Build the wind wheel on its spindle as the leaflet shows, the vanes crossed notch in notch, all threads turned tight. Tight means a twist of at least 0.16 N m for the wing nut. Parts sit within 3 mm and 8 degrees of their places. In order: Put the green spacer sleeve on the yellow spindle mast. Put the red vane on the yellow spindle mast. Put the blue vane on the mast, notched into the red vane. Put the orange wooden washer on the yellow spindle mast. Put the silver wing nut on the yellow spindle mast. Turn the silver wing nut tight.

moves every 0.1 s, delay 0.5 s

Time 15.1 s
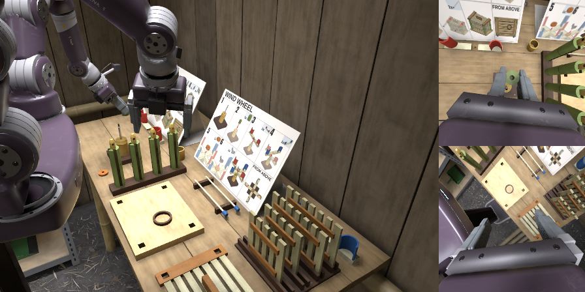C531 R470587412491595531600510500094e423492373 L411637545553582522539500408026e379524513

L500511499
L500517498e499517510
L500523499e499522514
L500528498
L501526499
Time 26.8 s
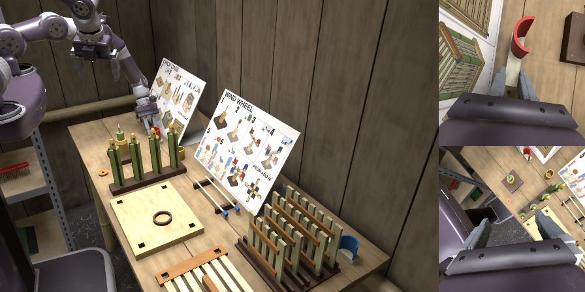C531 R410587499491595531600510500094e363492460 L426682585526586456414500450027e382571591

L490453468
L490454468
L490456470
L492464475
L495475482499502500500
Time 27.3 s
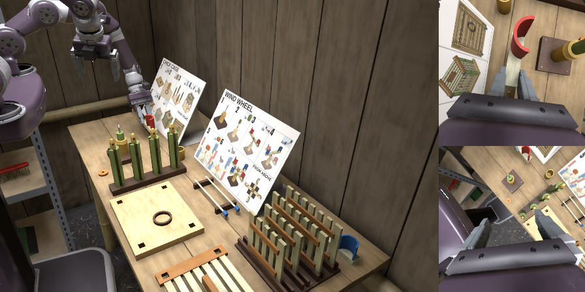C531 R410587499491595531600510500094e363492460 L422660573527586456414501449027e380546582

L497485489
hold
hold
hold
hold
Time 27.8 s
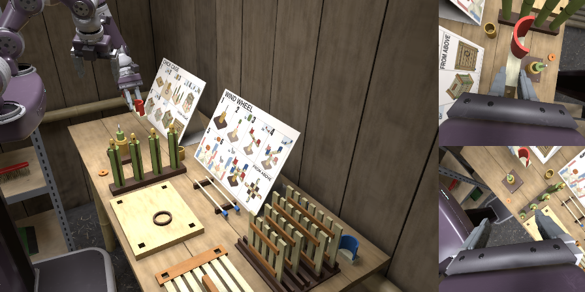C531 R410587499491595531600510500094e363492460 L417639559526586456414501449027e374526571

L495500488
L491502476501499501500
L487503467
L485504461500499500500
L484505460500499500500
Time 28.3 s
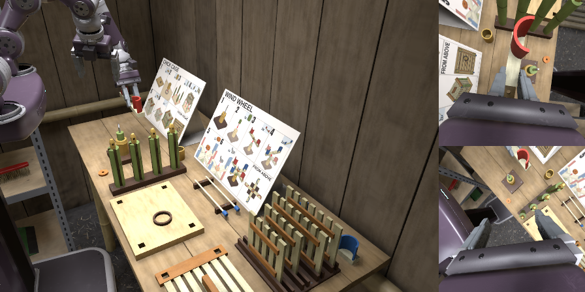C531 R410587499491595531600510500094e363492460 L417637557526585455413500451027e374525571

L485507464500499500500e502502477
L490511476
L495514489
L498514497
L499511500
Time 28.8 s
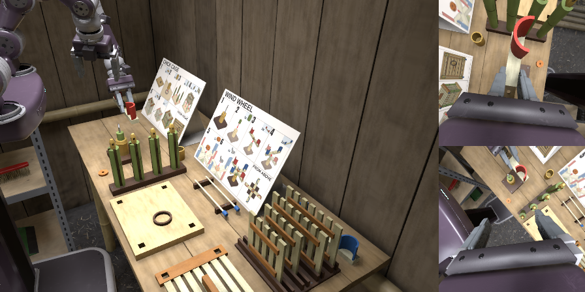C531 R410587499491595531600510500094e363492460 L412639542526586456414500449027e374524560

L499514500
L498518500
L499516500
L499512500
L499508500
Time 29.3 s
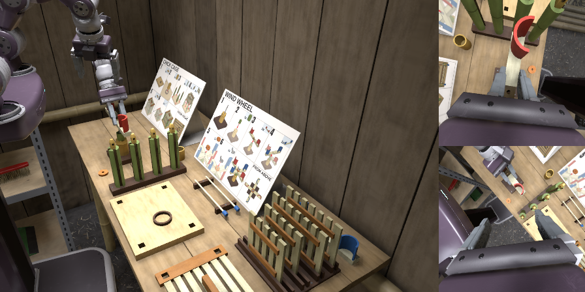C531 R410587499491595531600510500094e363492460 L409645533526586456414500449027e376529556

L498505500
hold
hold
hold
L499499500500500500523
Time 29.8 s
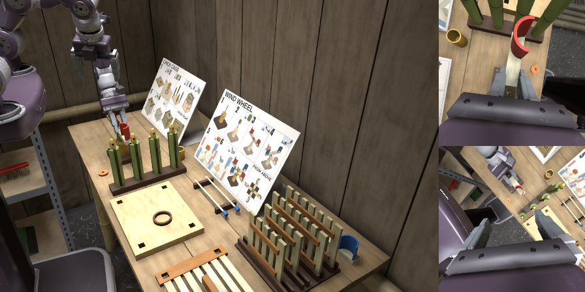C531 R410587499491595531600510500094e363492460 L409654533526586456414500449027e379537557

hold
hold
L499500500
L499494500
L499485500
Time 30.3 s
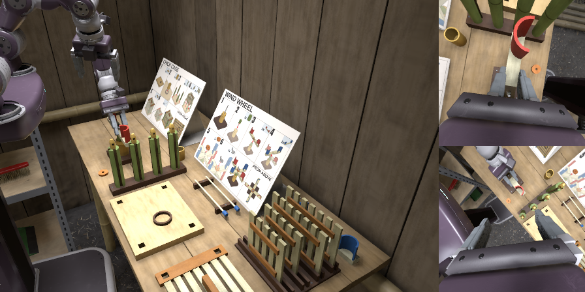C531 R410587499491595531600510500094e363492460 L408655533526586456414500449029e379537557

L499473500
L499461500
L499454499
L500452499
L500453499
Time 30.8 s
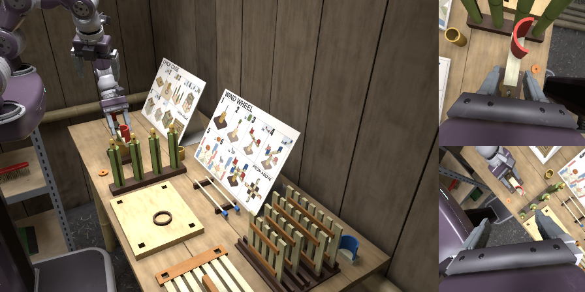C531 R410587499491595531600510500094e363492460 L408652533526586456414500448050e378535557

L500457500
L499464500
L499475499
L499486499
L500494500
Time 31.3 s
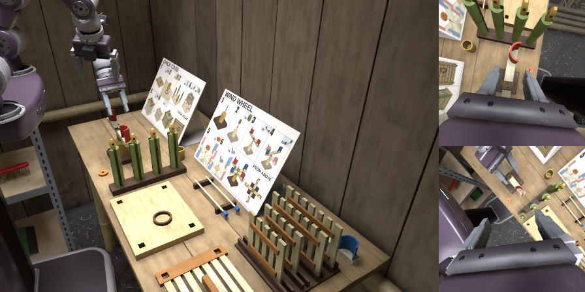C531 R410587499491595531600510500094e363492460 L408629533527586457414501448050e368515554

hold
hold
hold
L498499499 B500497498
B498489493
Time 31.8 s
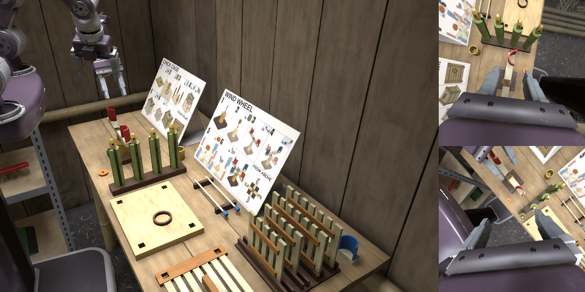C531 R410587499491595531600510500094e363492460 L408617533526586456414500448050e361507553

B495478485
B493467477
B491456470
B489447465
B487441461
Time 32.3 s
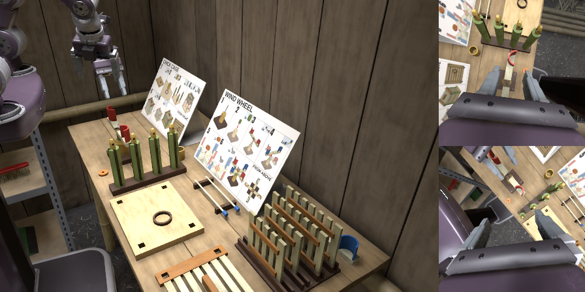C531 R411587497491595530600510499094e363492458 L409617532526586456414500449050e362507551

B486437457
B486436456
B486436456
B486438458
B487444462
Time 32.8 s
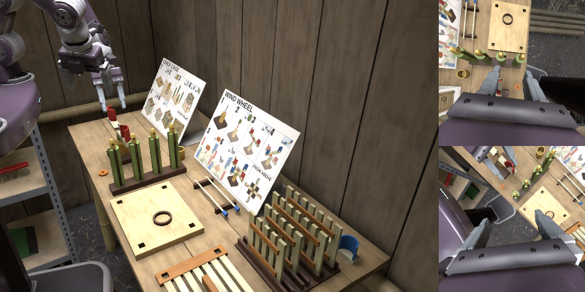C531 R413587461494595532599510488094e362492429 L416617496520586453409500459050e371507521

B489450466
B491459472
B494470479
B496481487
B500492494
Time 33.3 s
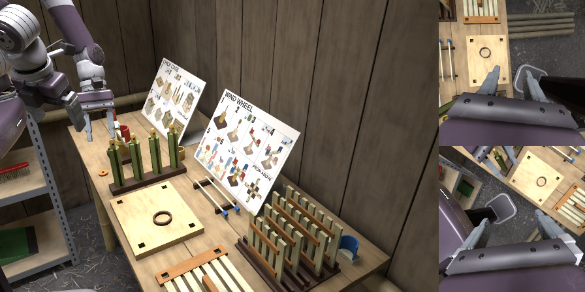C531 R410587413500595532596510473094e354492390 L418617447513586451403500474050e378507480

B506498496
B515499493
B524498487
B533497481
B542495477
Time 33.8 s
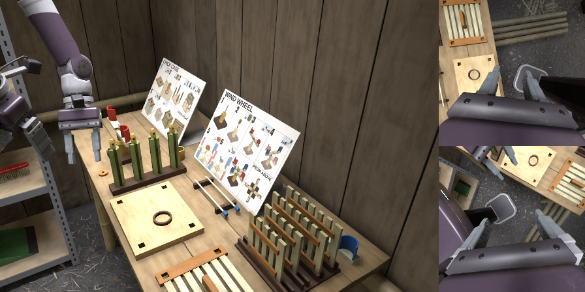C531 R406587393502595532594510466094e349492374 L417617426510586450402500481050e379507462

B550494473
B555493469
B559492466
B563491465
B565491464
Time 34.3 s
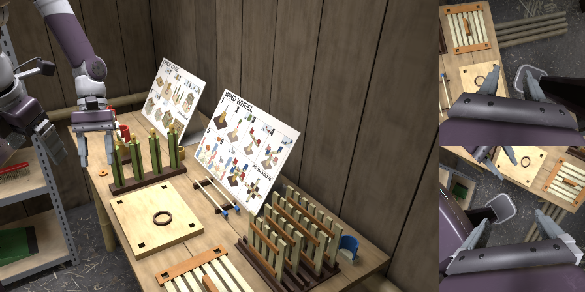C531 R419587388504595532592509461094e361492371 L431617420507586449401500486050e395507457

B565492463
B564492464
B561492466
B556493469
B550494472
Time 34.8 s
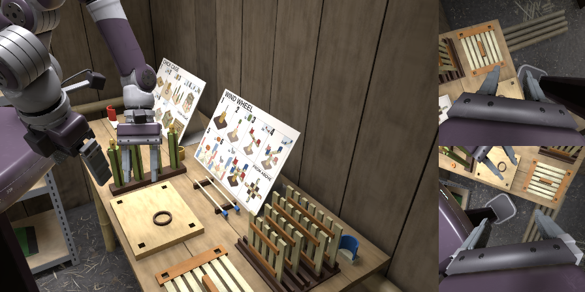C531 R446587371508595531586510450094e386492361 L462617402501586449400500499050e431507443

B542495476
B534496481
B526497486
B516498491
hold
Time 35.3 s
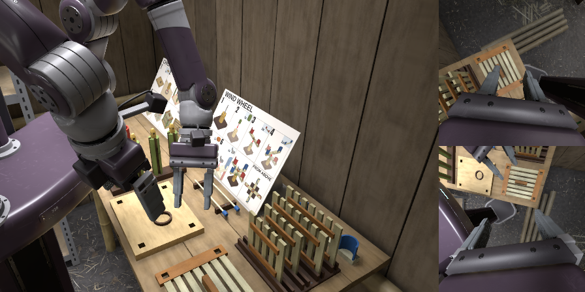C531 R471588351511595530579510440094e409492350 L490617380494586449401500511050e464507425

hold
hold
hold
hold
hold
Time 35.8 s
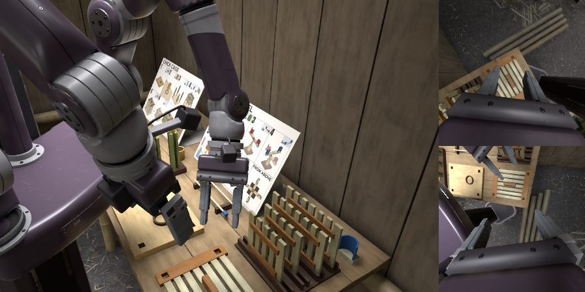C531 R480588343512595530576510436094e418492344 L500618371492586450401500516050e476507417

hold
hold
hold
hold
L508501509500497500500
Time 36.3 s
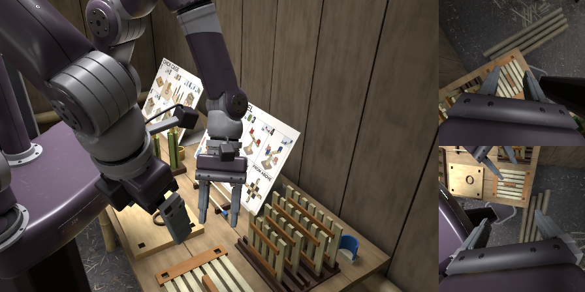C531 R479587344512595529576510436094e418492344 L500617371492586450401500515050e476507417

L519503518500494500500
L529505528500492500500
L535506535500490500500
L539507539500488500500
L540507540500487499500
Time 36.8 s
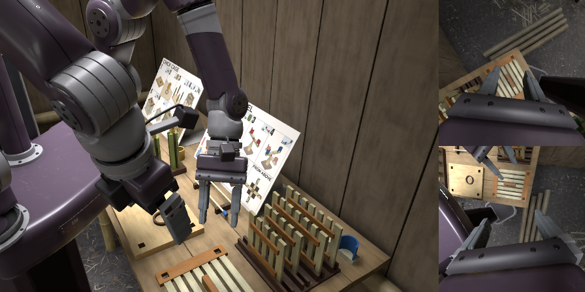C531 R479587344513595529576510436094e418492344 L501617373493586450401500514050e476507418

L540507540500488499500
L540507540501488499500
L540507540501487499500
L540507540501487499500
L540507540501488500500
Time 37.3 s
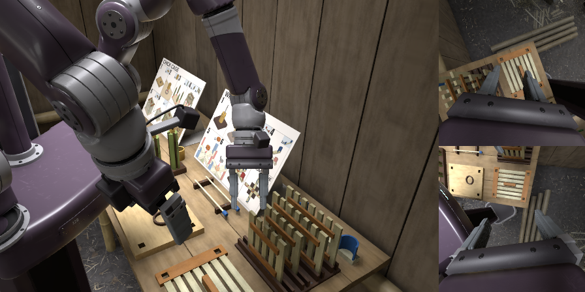C531 R479587344513595530576510436094e418492344 L520621390502586448400499495050e486511428

L541507541501487500500
L541507541500487499500
L541508540500487499500
L540511538501488499500
L539516535501488499500
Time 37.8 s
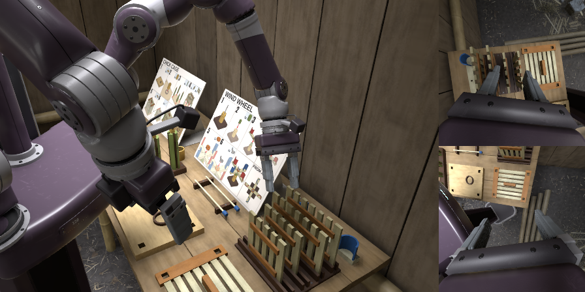C531 R479587344513595529576510436094e418492344 L542625412513586450404499473050e496518440

L536527527501490499500
L531538516501492498500
L522547503501495498500
L514550493500497499500
L509549489
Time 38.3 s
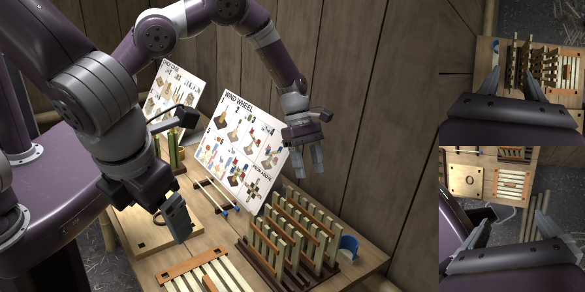C531 R479587344513595529576510436094e418492344 L564631432523586454412499453050e505531451

L506546488
L504534490
L502522493
L501509496
L500502498
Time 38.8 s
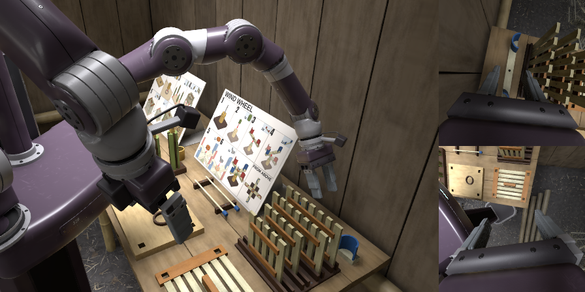C531 R479587344513595529576510436094e418492344 L575656434527586456416498446050e514555452

hold
hold
hold
hold
hold
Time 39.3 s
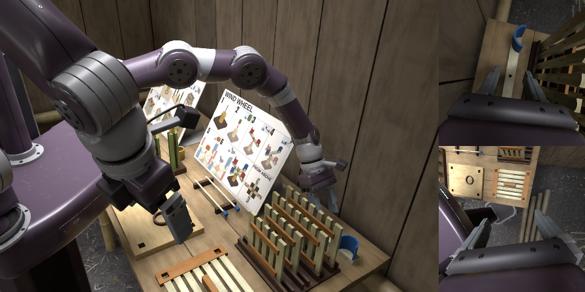C531 R479587344513595529576510436094e418492344 L577667431528586456416499445050e516565450

hold
L498498499
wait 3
L502507495
L504516490500501499500
L506523486
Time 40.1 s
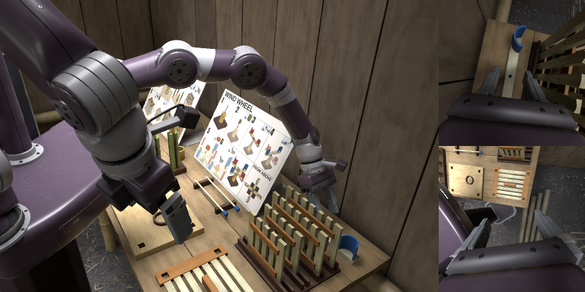C531 R479587344513595529576510436094e418492344 L577666431528586457416500445050e516565450

L507526484501501500500
L505525487
L504521491
L502515495500500499500
L501509497
L501503499
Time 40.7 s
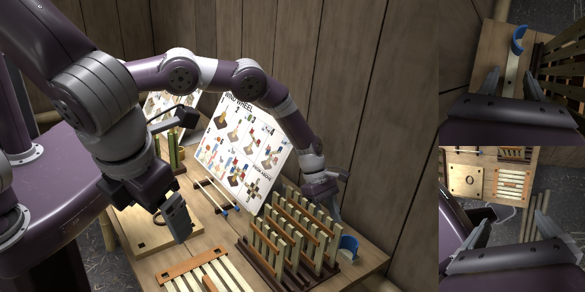C531 R479587344513595529576510436094e418492344 L579676426527586456415500447050e517575447

hold
hold
hold
L498499500500500500460
L498499500500500500460
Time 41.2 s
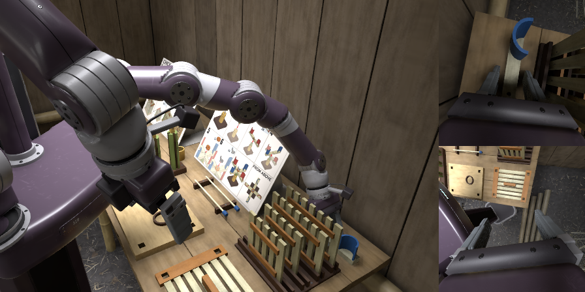C531 R479587344513595529576510436094e418492344 L581683423527586457415500447050e516585445

L499499500500500500460
L499499499500500499490
L499493499500500499490
L499482499500500500490
L500467499
L500455499
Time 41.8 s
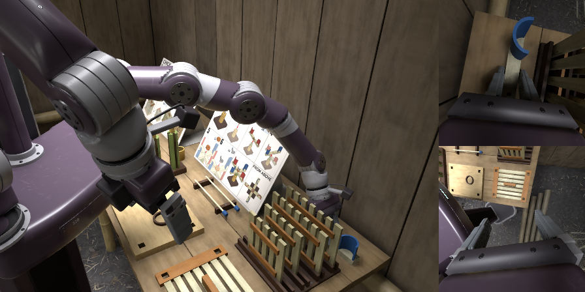C531 R479587344513595529576510436094e418492344 L581683423527586457415500447027e516585445

L500448498
L500446498
L500445498
L501445498
L498445498
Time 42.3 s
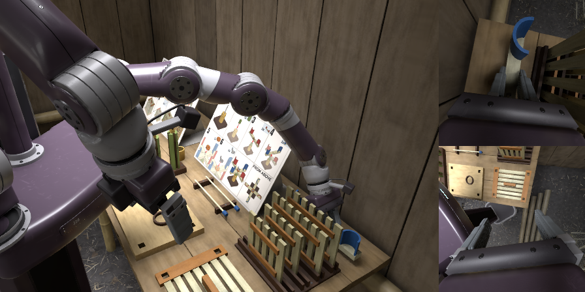C531 R479587344512595529576510436094e418492344 L581674423528586457415501447027e517572445

L492446498500499501500
L481452498500497500500
L466463499499494500500
L455474500499492501500
L448484501500491501500
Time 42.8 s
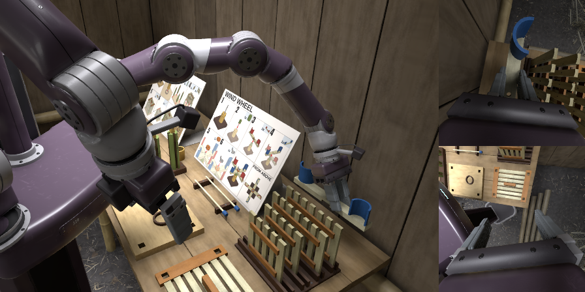C531 R479587344512595529576510436094e418492344 L582646422528586457415501447027e514548444

L446490502501491501500
L445492502500491501500
L448493502500491502500e471477498
L450494502500492502500e473479497
L459495501500493501500
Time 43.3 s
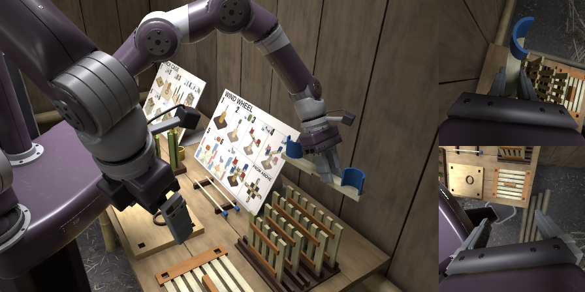C531 R479587344512595529576510436094e418492344 L567627423533585459422501438027e500524443

L471497501500495501500
L482498500
L492499500500499500500
hold
hold
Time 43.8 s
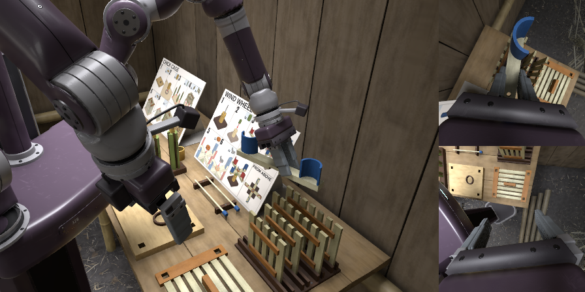C531 R479587344512595529576510436094e418492344 L541623424539585465433500426027e484512442

hold
B498499503
B492495513
B484490528
L496497499500500500500 B476484542
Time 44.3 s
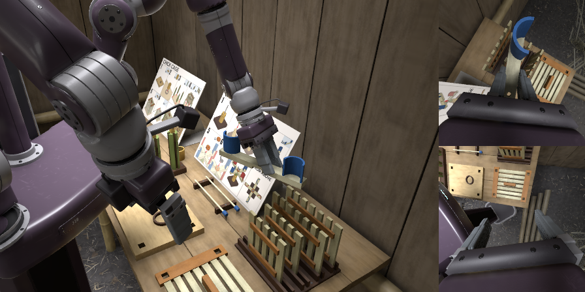C531 R479587344513595529576510436094e418492344 L535623424540585467436500423027e481511441

B470479553
B464475563
B461473570
B459471574
B459471574
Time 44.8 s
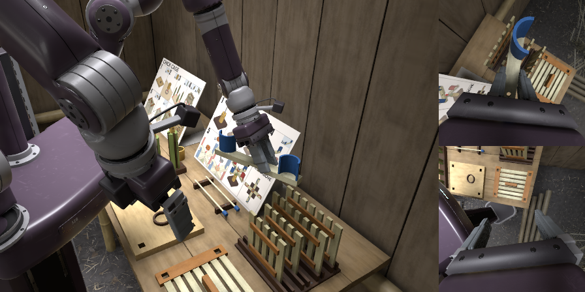C531 R478588347511595530580510441094e414491344 L529623430541586469440500420027e470511445

B460472571
B463474566
B468478557
B475483545
B482488532
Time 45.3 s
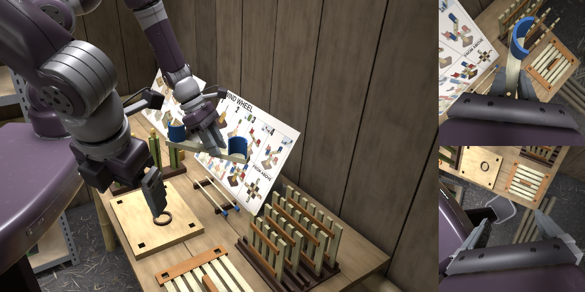C531 R464587357503595532592510462094e405492338 L493623451548586480462500408027e433511451

B490493518
hold
hold
hold
L499499500
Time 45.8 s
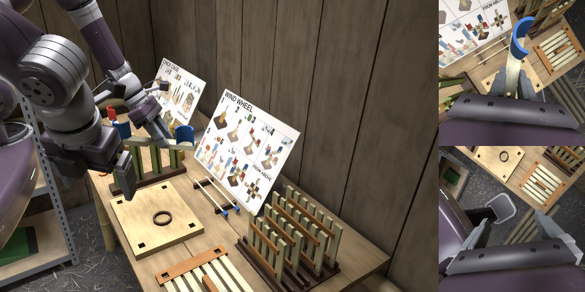C531 R451587362497595532598509482094e398491333 L460622460551585491482500402027e404511449

hold
hold
hold
hold
L494500510500497500500
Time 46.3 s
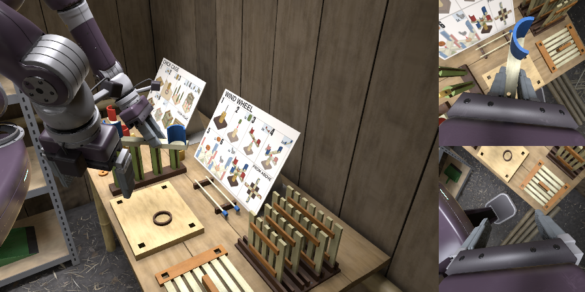C531 R451588364496595532598510484094e398492333 L458623461551586492484500401027e403511448

L487500521500494500500
L479500532500490500500
L474501541500487500500
L472501545501486501500
L472502547501486501500
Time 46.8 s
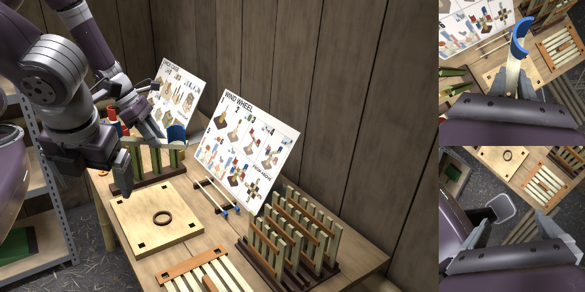C531 R451587363496595532598510484094e398492333 L458622461551586492484500401027e402511449

L472502547501486501500
L471501547501486501500
L471501547501485501500
L471502547501485500500
L471503547500485500500
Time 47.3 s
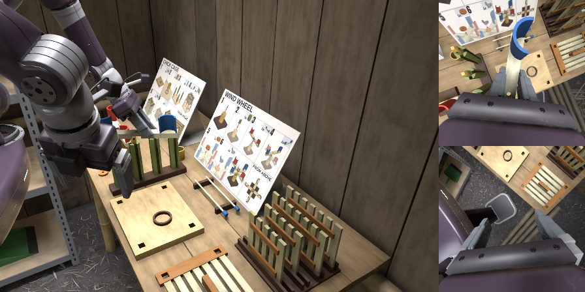C531 R451587363496595532598510484094e398491333 L446623482552586502505500400027e395512459

L472505546500485501500
L474509542501486501500
L478513535501487501500
L486514521501490501500
L495513508501494500500
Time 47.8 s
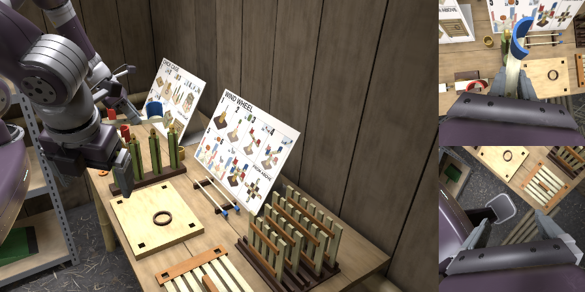C531 R451587363496595532598510484094e398492333 L431625507549586515530499405027e387515470

L499507501
hold
L499499498
hold
L499499500
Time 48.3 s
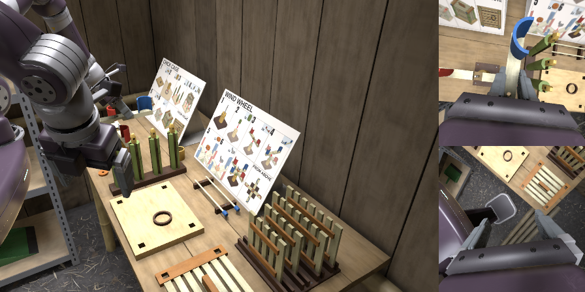C531 R451587364496595532598510484094e398491333 L420632525544586525550500413027e384522478

L497499508
L493501517500500501500
L489504527
L488506535
L487509536500500500500
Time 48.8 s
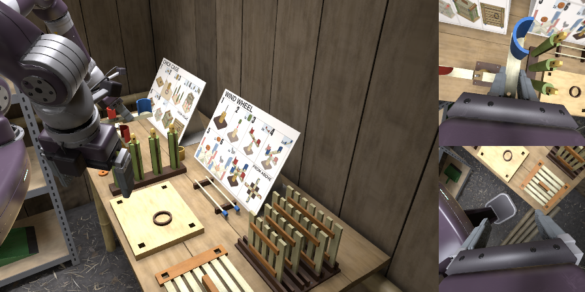C531 R451587363496595532598510484094e398492333 L420633525544586526551500414027e384523478

L488510532
L491507523
L494504514
L497501506
hold
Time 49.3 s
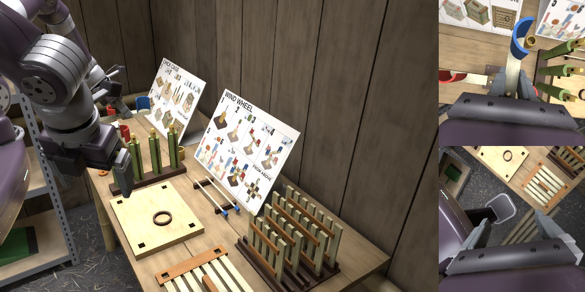C531 R451587364496595532598510484094e398491333 L416637540544587525550499414027e381530488

hold
hold
L499506499
L499513500
L499514500
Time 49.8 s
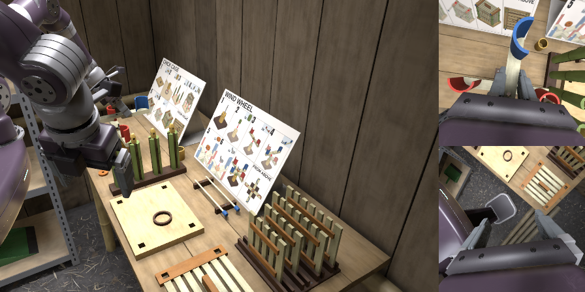C531 R451587363496595532598510484094e398492333 L413640548544586525551500414027e380535492

L499511499
L499510498
L499512498
L500512499
L500510499
L499505498
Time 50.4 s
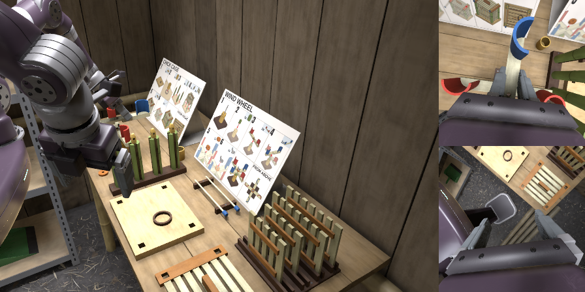C531 R451587364496595532598510484094e398491333 L413645548544586525550500414027e380539494

hold
hold
hold
hold
L499500499
